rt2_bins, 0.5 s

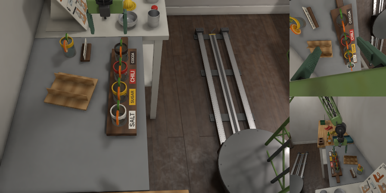R 805 -151 221, 0 0 -100, -99 -11 0, 104. Base. Camera 618 567 881, 4 -56 -83, -100 -9 1

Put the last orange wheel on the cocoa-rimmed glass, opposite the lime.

1 128 128 128 128 128 128 0 128 128 128
